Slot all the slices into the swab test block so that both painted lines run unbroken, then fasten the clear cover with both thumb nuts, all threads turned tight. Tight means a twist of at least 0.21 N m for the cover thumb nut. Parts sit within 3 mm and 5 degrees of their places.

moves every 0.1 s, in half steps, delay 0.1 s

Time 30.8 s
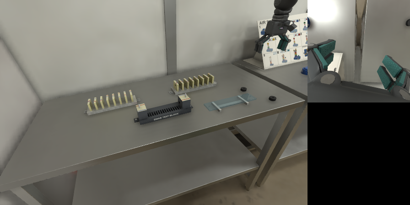C535 R652578458501600500400501498112e667461354

hold
B500500502
B500500508
B500500517
B500500525
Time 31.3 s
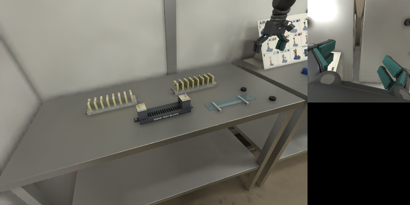C535 R647578459500600500400500495112e664461355

R496500499 B500500533
R496500499 B500500541
B500500548
B500500554
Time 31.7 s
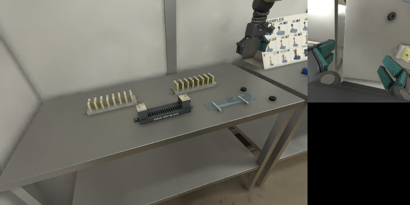C535 R619578459500600500401500483112e649461358

R497498500 B500500560
B500500566
B500500571
R497500498 B500500575
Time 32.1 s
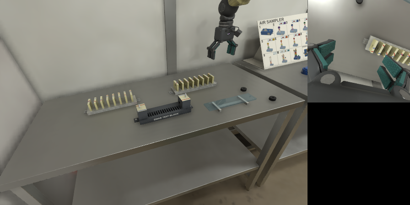C535 R574578452500600500407500464112e624461359

B500500577
B500500579
B500500581
B500500582
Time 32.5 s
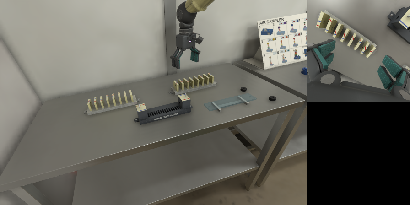C535 R523578432500600500418500443112e593462353

B500500581
B500500579
B500500577
B500500574
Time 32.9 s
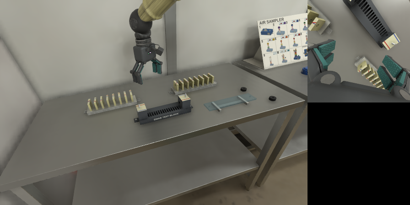C535 R478578399500600500435501424112e566462340

B500500571
B500500566
B500500560
R502498501 B500500554
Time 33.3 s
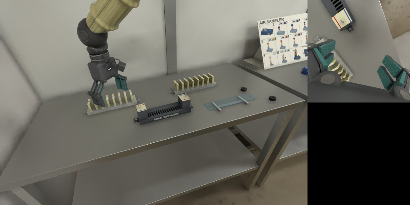C535 R447578365500600501451501413112e545462325

B500500548
R502500501 B500500541
R502500501 B500500533
B500500525
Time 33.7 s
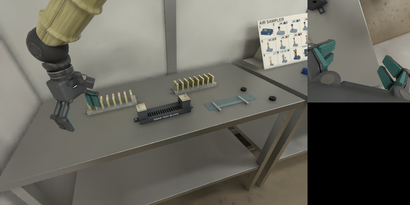C535 R432578340500600501463501407112e534461313

R503498502 B500500517
R502498504 B500500508
B504500498
R502500501 B513500487
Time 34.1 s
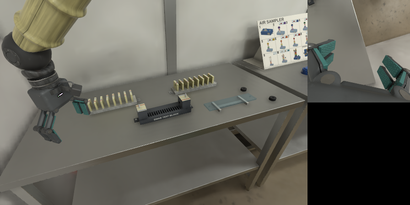C535 R429577335500600501466501406112e531461311

B525499474
R498506506 B536499462
R499504507 B544498454
B550498447
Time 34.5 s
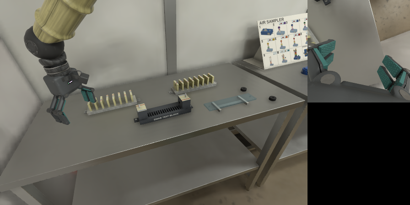C535 R427578362500600501456501410112e527461327

R502498501 B554497445
B554497444
B551498449
B545498456
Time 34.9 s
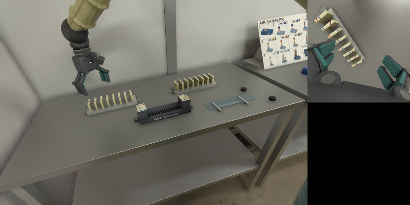C535 R430578404500600500442500419112e523461353

B535499463
B524499476
R501496493 B512500488
R498496493
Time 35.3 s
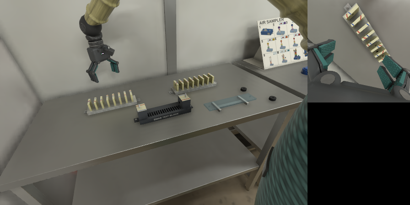C535 R434578423500600500435500424112e522461364

hold
hold
hold
hold
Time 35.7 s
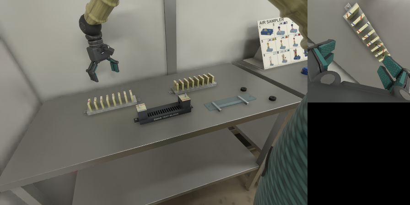C535 R434578423500600500435500424112e522461365

hold
R519498492500506500460
R541498483500516500460
R569494473500526500460
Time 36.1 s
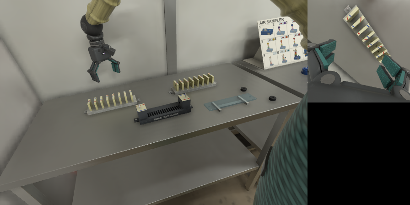C535 R437578422500600500433500426102e523460364

R591490464500534500474
R603490461500538500500
R608492459498540499500
R608492459500540497500
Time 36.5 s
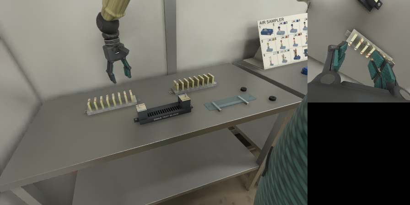C535 R460576413499600500414500450066e534444353

R606492458500540497500
R606490458498540499500
R608490459498540499500
R606492461498540499500
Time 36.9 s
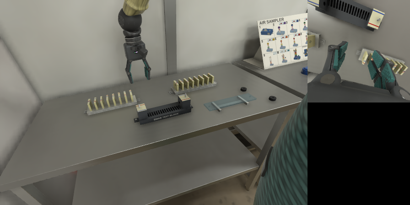C535 R481574405499600501403499475066e542435344

R599492463500538497500
R576494470500528497500
R548496481498518499500
R523500493498510499500
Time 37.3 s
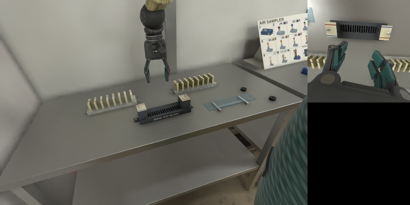C535 R500573398499600501400499499066e550428333

hold
R498500499500500497500
hold
R502500501
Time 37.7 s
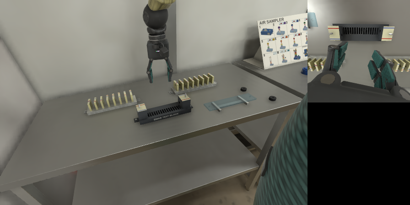C535 R501573398500600500400500502066e551427331

R513502515
R528506532
R547512557
R562516576
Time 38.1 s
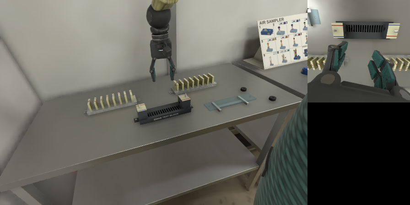C535 R508574405500600500400500502066e553427338

R571518585
R572518586
R572518586
R574518588
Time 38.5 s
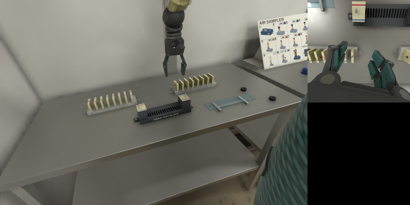C535 R523578424500600500400500502066e560429355

R574518588
R574518588
R572518584
R567516580
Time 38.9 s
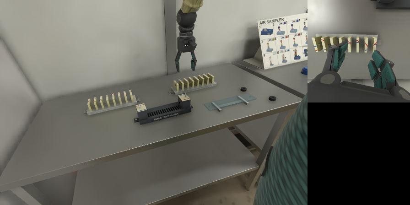C535 R538582441500600499400500502066e567432367

R552514563
R534508541
R515502519
R505498504
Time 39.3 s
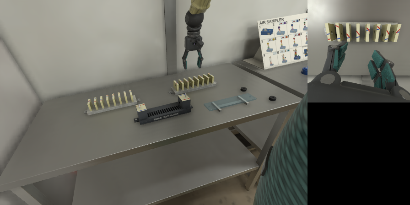C535 R548585454500600499400500502066e573436378

hold
hold
hold
hold
hold
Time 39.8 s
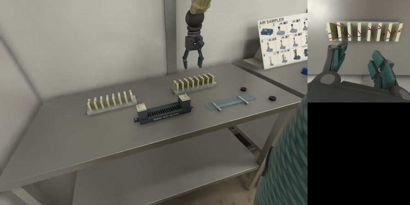C535 R548585454501600500400501502066e573436379

R497498498
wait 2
R500500500
hold
R488500496
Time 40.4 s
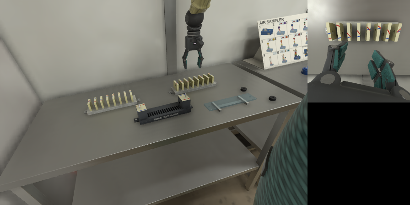C535 R548585453501600500400501502066e573436378

R469498491
R441494485
R413494475
R394494471
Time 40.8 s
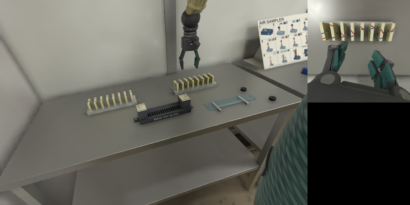C535 R538584451501600500400501502066e565437375

R386494470
R385494469
R386496470
R385498469
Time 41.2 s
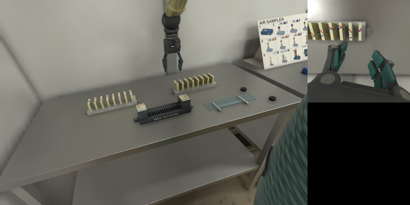C535 R513583444501600500400501502066e550440368

R385498469
R386498470499502502500
R386500470
R386502470
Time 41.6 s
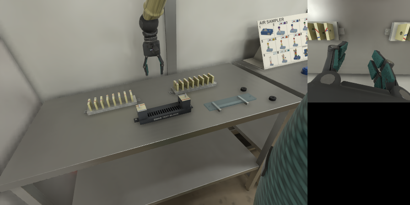C535 R488583437501600500400501503066e536447361

R385502469
R385502469
R386504470
R388504471
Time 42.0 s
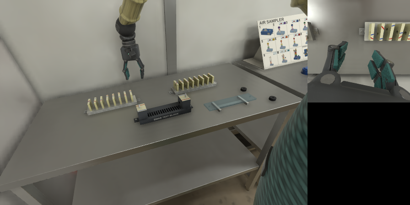C535 R462583431501600500400501503066e523455356

R391506471
R407506473e466538501
R431504482e483526512
R461500492e491516508
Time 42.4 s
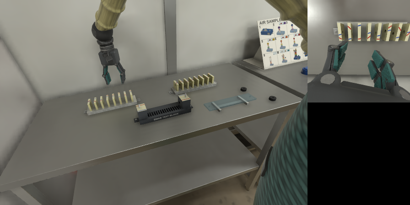C535 R440585424501600500400501503066e515464355

R487500497e498506503
hold
hold
hold
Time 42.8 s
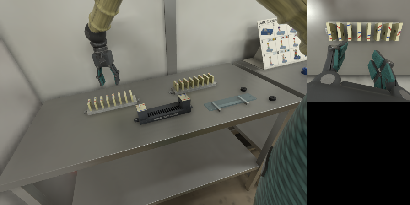C535 R437585424501600500400501503066e514465356

hold
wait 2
R502500501
hold
hold
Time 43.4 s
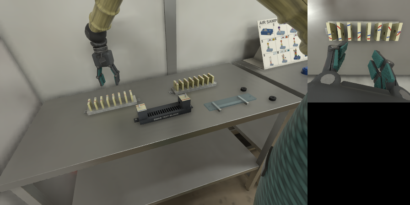C535 R437585424500600500400500503066e514465356

hold
R504498495497486500500
R509498492493468499500
R514500488486446499500
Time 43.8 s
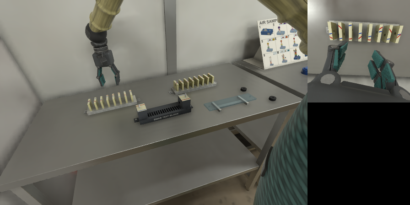C535 R438585423501600497400501491066e516464358

R518500486481428495500
R521500486479420491500
R522500482479416488500
R522500482481414485500
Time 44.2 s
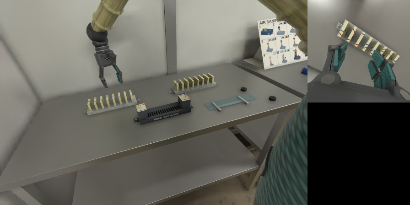C535 R442585419512598486423501437066e522466371

R523500483485416483500
R522500484489416479500
R522500484492416478500
R521502483496416476500
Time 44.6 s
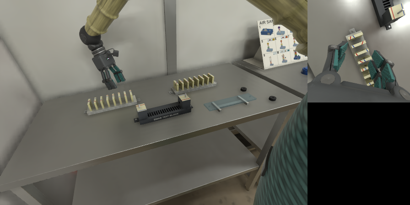C535 R447585416534594492477500403066e519470372

R522506484500420477500
R517528488501440483500
R511550493501462488500
R503554500502482494500
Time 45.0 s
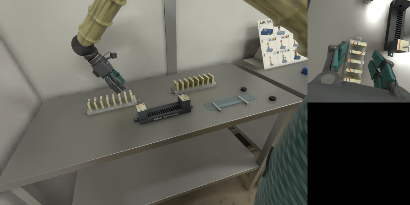C535 R451589414546589510521500402066e516470367

R500540500
R500520497
hold
hold
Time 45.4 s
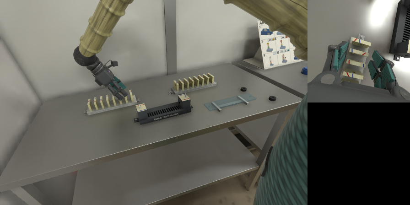C535 R451597414547588512526500403066e513474367

hold
R500500500500500500460
R500500500500500500460
R501500498500500500460
R501500498500500500460
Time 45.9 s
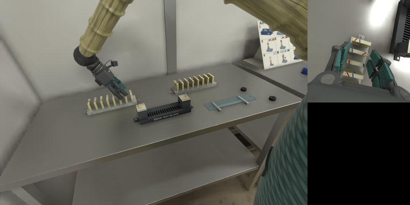C535 R451597414546588512526500403051e513474367

R500496500500500500490
R500478500500500500490
R500452500500500500490
R503418500500494500500
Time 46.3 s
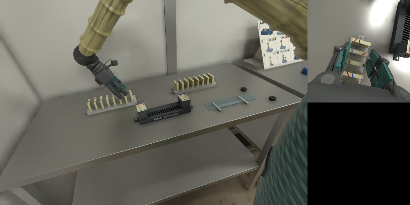C535 R451594414546588512526500403051e514472366

R504398498500484500500
R514416495500456500500
R522450494500424500500
R525478494500410500500e560428481
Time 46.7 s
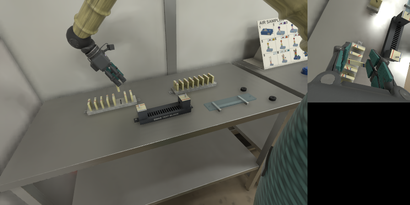C535 R453576413542588523549500413051e524457360

R523492493500408500500e565436492
R523498493500408500500e568442497
R522498492500412500500e570448504
R516498492499432502500e560462511
